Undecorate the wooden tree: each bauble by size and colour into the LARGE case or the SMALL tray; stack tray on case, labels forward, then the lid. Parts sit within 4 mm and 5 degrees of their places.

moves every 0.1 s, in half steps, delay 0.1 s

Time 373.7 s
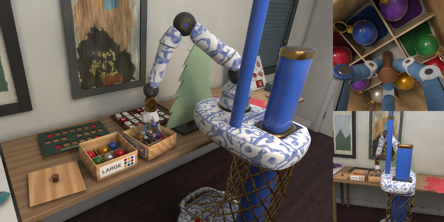C526 R487662509500600500403500525016t500483646i513508646m487508647e520525513

R500426500500498500500
R499412498500494500500
R488412490500482500500
R474422479501468497500
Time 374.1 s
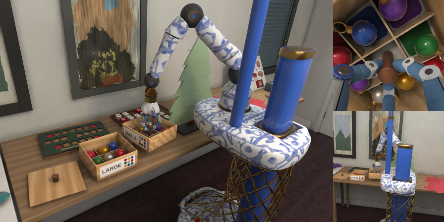C526 R487648508499600500403499523016t500483646i513508646m487508646e528515514

R457444467501456497500
R446466457500448500500
R439484452500446500500
R436492451500446500500
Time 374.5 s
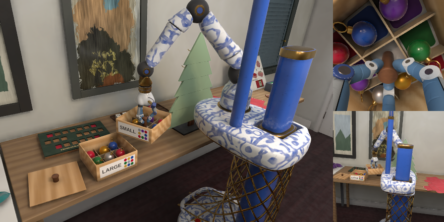C526 R479636502500600500400500493016t500483646i513508646m487508646e531512514

R435500449500448500500
R437502448500448500500
R437504448500448500500
R437506448498448501500
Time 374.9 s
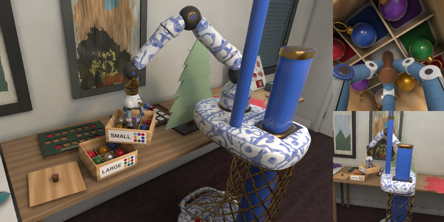C526 R465636491501600501410501456016t500483646i513508646m487508646e523520512

R438508450498448501500
R441508451498448501500
R446508453501448502500
R450508456501452502500
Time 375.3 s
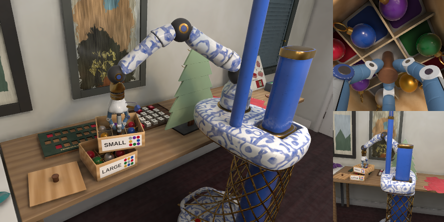C526 R452638480501600500434501425016t500483646i513508646m487508646e515533509

R460506464499460503500
R473502476498472501500
R486498489500484500500
hold
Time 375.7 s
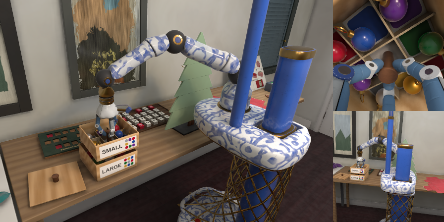C526 R443640473501600500459500409016t500483646i513508646m487508646e510543505

R500498500499500503500
hold
hold
R501498497499502498500i472484479m527482479
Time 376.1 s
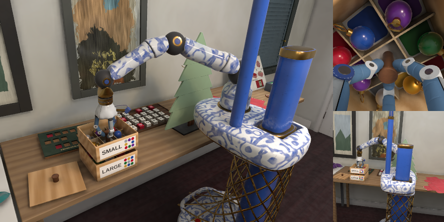C526 R442640472500600500461500408016t500483646i513508646m487508646e510544505

R502502495499504498500
R500506496499502498500
R499506498499500498500
R494504501499500498500
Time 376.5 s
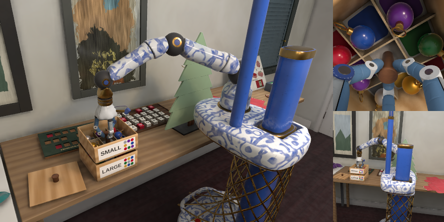C526 R442641472501600499459500409016t500483646i513508646m487508646e509545504

R487500502
R492502502499500503500
R500504500500500504500
R504504500501500506500
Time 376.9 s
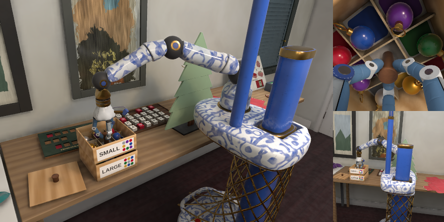C526 R441642472501600499459499409016t500483646i513508646m487508646e508548504

R506506499
R506504499502500504500
R506502499
R504502500
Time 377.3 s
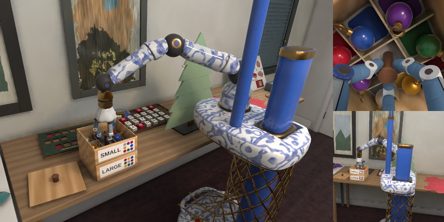C526 R442643472498600499460499409016t500483646i513508646m487508646e509546504

hold
hold
hold
hold
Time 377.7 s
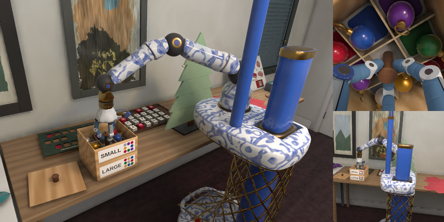C526 R442644472497600500460499409016t500483646i513508646m487508646e509545504

hold
hold
hold
hold
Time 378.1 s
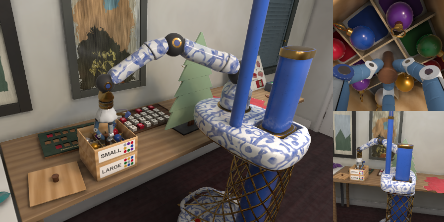C526 R442644472498600500460499409016t500483646i513508646m487508646e509545504

hold
hold
Rt500521489i474485481m526483480
R500502500t500510495i487492492m514491492
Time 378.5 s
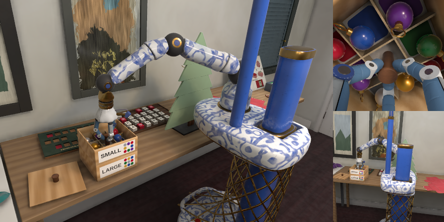C526 R442644472498600500460499409016t500483646i513508646m487508646e509545504

R500504500t500499500i499500500m501500500
Ri501501500m499500500
Rt500499500i501501500m499501500
Rt500499500i501501500m498501500
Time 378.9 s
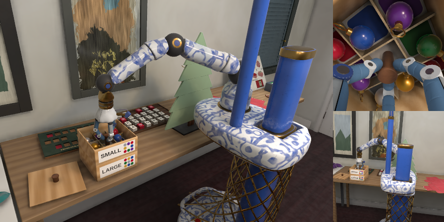C526 R442644472497600500460499409019t500481646i514509647m485509647e509545504

Rt500497500i502501500m498501500
Rt500490500i510505500m491505500
hold
R500490500t500495500i507504500
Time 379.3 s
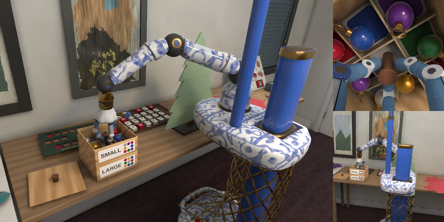C526 R442644472498600500460499409026t500477646i517510647m482510647e509546504

R500478500t500499500
R502456499
R503438501
R500428500
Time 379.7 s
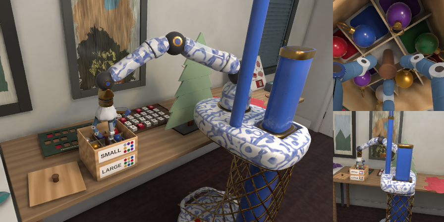C526 R442638471497600500460499409040t500472646i524514647m476514647e511541504

R500428500
R500440500
R500458500
R500478500
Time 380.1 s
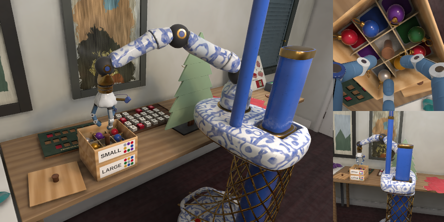C526 R442626472497600500460499409040t500472646i524514647m476514647e513536505

hold
hold
hold
B500502500
R500500500498500501500 B500507500
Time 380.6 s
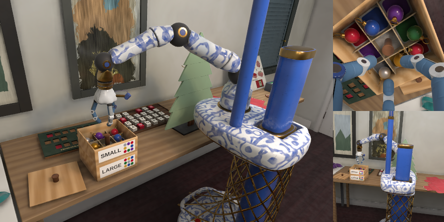C526 R442623472497600500460499409040t500472646i524514647m476514647e514535505

B500514500
B500521500
B500527500
R500500500 B499533500
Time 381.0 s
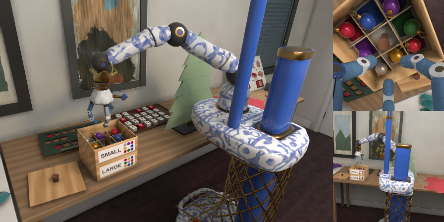C526 R438623468497600499460498409040t500472646i524514647m476514647e510535502

B499537500
B500541500
B500543501
B500544501
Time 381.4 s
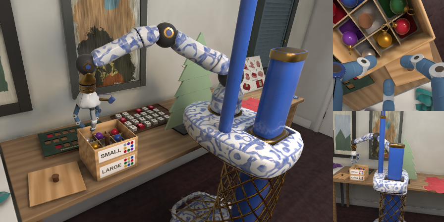C526 R426623458497600499460498409040t500472646i524514647m476514647e498535492

B499542500
B499540500
B500536500
B500532500
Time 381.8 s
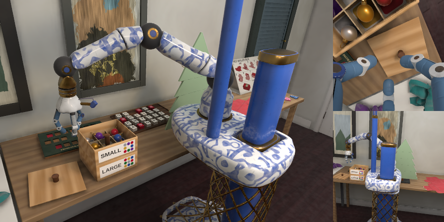C526 R412623447497600499460498408040t500472646i524514647m476514647e484535480

B500527500
B500521500
B500513500
B500506500
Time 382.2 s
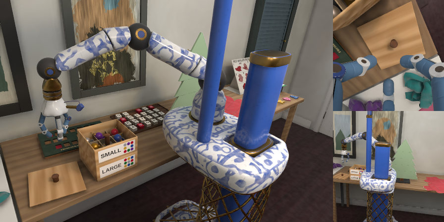C526 R403623439497600499460498408040t500472646i524514647m476514647e475535473

hold
hold
hold
hold
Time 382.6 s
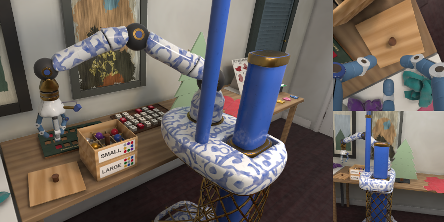C526 R402623438497600499460498408040t500472646i524514647m476514647e474535472

R494520496500506500500
R488546493501514497500
R484576490505524496500
R486594489506532495500
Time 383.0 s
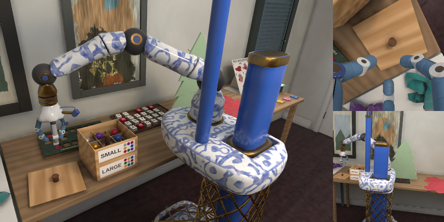C526 R400629437499600500453499412040t500472646i524514647m476514647e472539470

R488602488504536498500
R488602488498534501500
R490586489497526504500
R493562495497516504500
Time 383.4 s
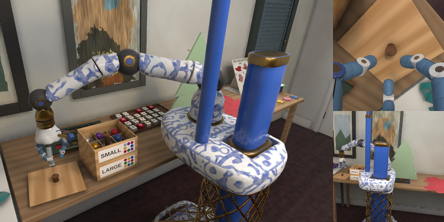C526 R398651435501600501433502426040t500472646i524514647m476514647e467556464

R496532497
hold
R500500500
hold
R500502500
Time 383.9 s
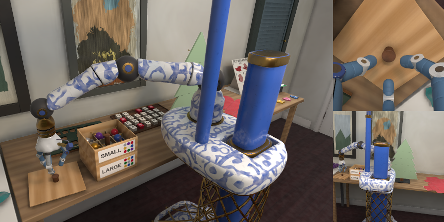C526 R397657434500600500430500429040t500472646i524514647m476514647e466562463

R500508500
R500518500
R500530500
R502536499
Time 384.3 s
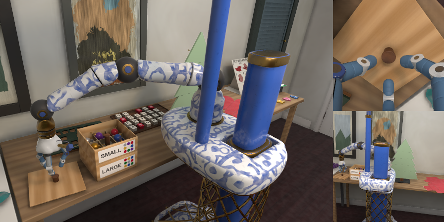C526 R397659434500600500430500429040t500472646i524514647m476514647e466564463

R502540499
R500538500
R500534500
R500524500
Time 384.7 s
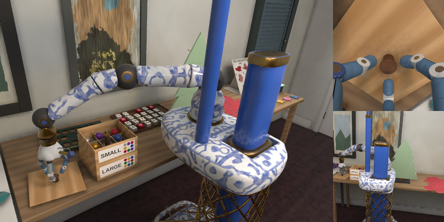C526 R397667434500600500430501429040t500472646i524514647m476514647e466571462

R500514500
hold
hold
hold
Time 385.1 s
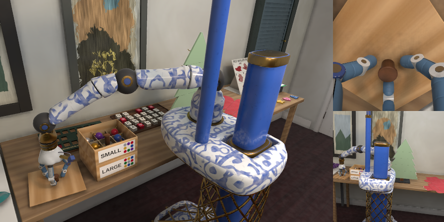C526 R397671434500600500430500429040t500472646i524514647m476514647e466574461

R500502500t500505500i496497500m505497500
R500504500
Rt500505500i496497500
Rt500505500i496497500m505497500
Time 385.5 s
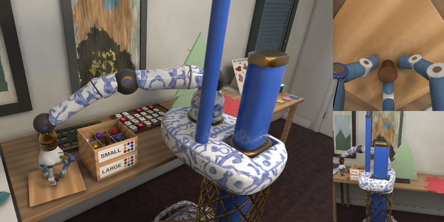C526 R397671434500600500430500429032t500476646i521512647m479512647e466574461

Rt500505500i496498500m505497500
Rt500505500i496498500m505497500
Rt500505500i495498500m505497500
Rt500499500i495497500m505497500
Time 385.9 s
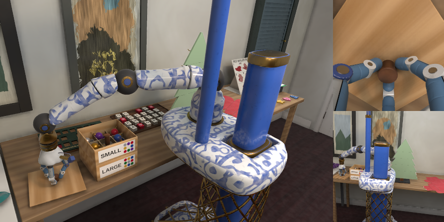C526 R397671434500600500430500429022t500481647i517510647m484509647e466574461

Rt500499500i495497500m501499500
Rt500506498i494496497m507496496
R501494502t500516493i484491490m518490489
R501486502t500523488i476487483m526485482
R500470500t500519490i479488486m523487485
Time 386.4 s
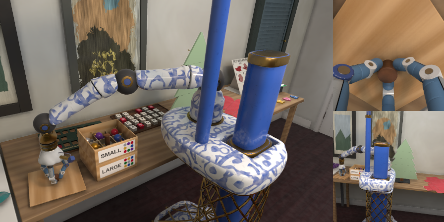C526 R397671434500600500430500429018t500482647i514508647m486508647e466574461

R502456499t500520490i477487484m525485483
R500434500t500522488i475485481m527483480
R497416499500496500500t500523487i473485480m528482478
R496408497500490500500
